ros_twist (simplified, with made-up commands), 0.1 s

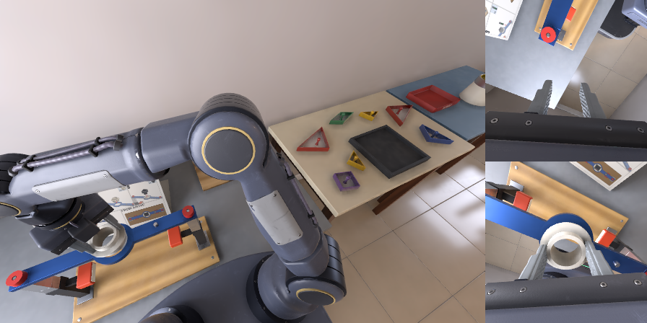R 307 203 297, 0 0 -100, 50 -86 0, 55. L 241 439 372, 0 0 -100, -93 -36 0, 41. Base. Camera 41 -29 759, 57 -25 -78, -41 -91 0

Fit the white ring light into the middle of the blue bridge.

right_twist: {linear: {x: 0.002, y: 0.002, z: -0.028}, angular: {x: 0.00, y: 0.00, z: 0.00}}
right_gripper: {position: 0.045}
left_twist: {linear: {x: 0.000, y: 0.000, z: 0.000}, angular: {x: 0.00, y: 0.00, z: 0.00}}
left_gripper: {position: 0.041}
cmd_vel: {linear: {x: 0.000, y: 0.000}, angular: {z: 0.00}}
